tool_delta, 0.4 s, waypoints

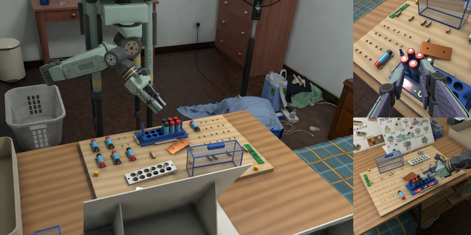R -38 697 1213, 69 64 -33, -52 13 -85, 23. Base. Camera 833, 2 53 85, 100 -4 0

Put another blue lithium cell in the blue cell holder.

R537461530485450528500 B500500500
